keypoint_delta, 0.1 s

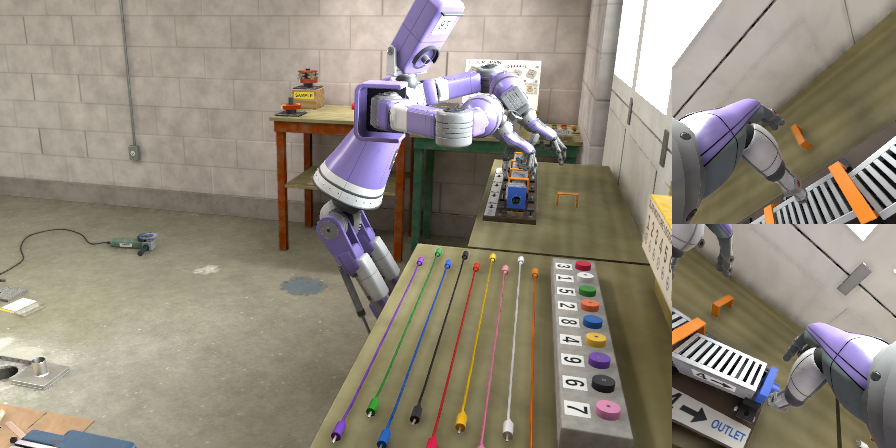R 553 467 1921, -1 100 1, 96 1 -26, 39, tips 15 9 125, 15 83 126, 6 44 73, -10 40 65. L 677 459 2100, 4 99 9, -95 1 32, 96, tips 15 12 123, 24 -106 124, 7 -106 125, -10 -41 66. Base. Camera 1499, 0 31 95, 100 0 0

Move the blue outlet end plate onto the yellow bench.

R500507502493500503509500498t500494500i500506500m500500501r500500502 L499500499t500500500i500500500m500500500r500500499 B500500500
